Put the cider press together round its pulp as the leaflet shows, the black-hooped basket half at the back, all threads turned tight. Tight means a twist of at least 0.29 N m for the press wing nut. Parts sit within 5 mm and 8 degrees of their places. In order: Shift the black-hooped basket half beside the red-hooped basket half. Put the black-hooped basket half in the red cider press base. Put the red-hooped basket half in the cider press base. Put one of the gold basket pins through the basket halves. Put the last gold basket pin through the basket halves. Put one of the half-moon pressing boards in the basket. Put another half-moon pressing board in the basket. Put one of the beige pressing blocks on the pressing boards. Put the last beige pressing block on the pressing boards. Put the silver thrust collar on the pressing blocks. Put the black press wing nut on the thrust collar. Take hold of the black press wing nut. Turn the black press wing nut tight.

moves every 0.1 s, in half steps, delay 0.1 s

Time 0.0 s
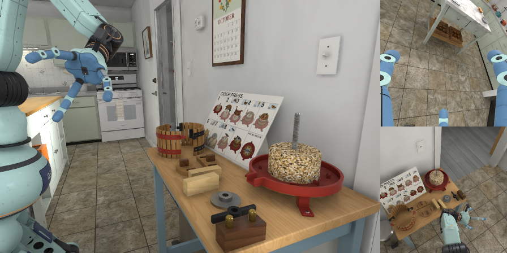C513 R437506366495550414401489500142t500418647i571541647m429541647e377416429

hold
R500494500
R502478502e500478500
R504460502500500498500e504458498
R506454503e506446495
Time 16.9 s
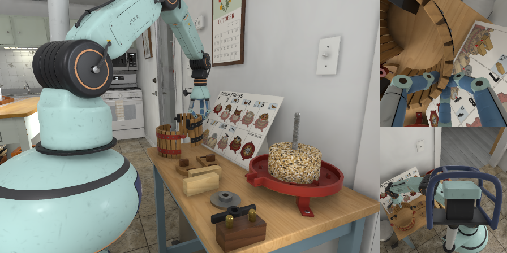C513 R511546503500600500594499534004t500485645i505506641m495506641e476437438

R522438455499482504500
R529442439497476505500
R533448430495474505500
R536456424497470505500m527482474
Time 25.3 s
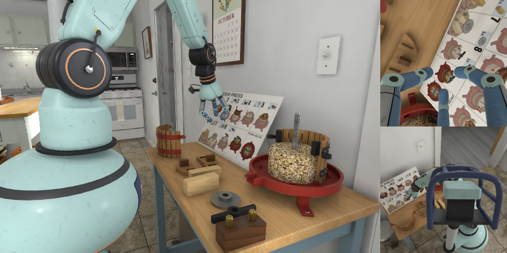C513 R523540476522594527589470534039t500472646i524514647m476514646e474417413

R418504569482500522500
R418504569478500521500
R418506569477500519500
R425510564480500514500
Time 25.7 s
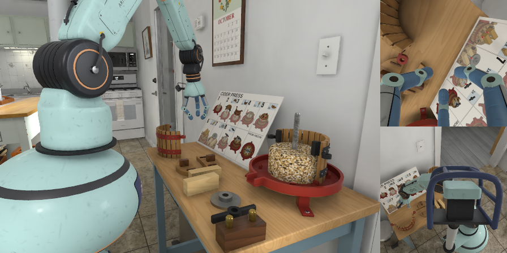C513 R505541491507599513593488536039t500472646i524514647m476514646e470421423

R434516556482500512500
R449522541487500509500
R468526525493500504500
R484524513
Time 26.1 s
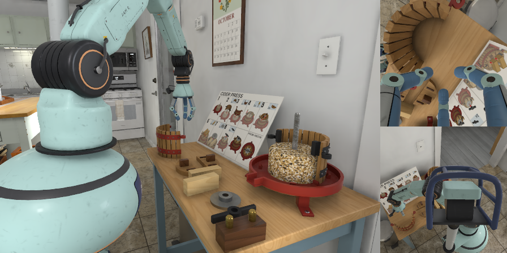C513 R491545501500600501593499537039t500472646i524514647m476514646e467429435

R497520505
R500510500500500502500
hold
hold
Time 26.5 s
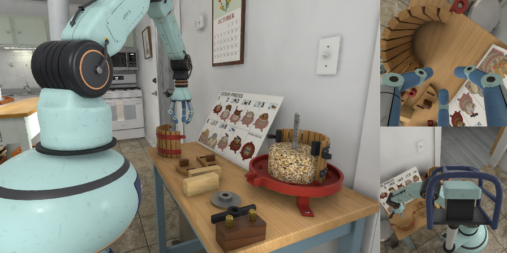C513 R490549502500600500593500537039t500472646i524514647m476514646e467432438

B499500500
B490500500
B475501500
B460501500
B451501500
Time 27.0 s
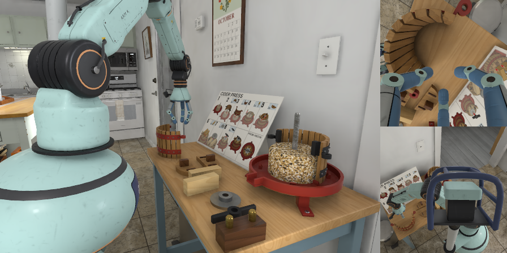C513 R487549501499600500593501537039t500472646i524514647m476514646e463432437

B451502500
B460502500
R507502503 B475501500
hold
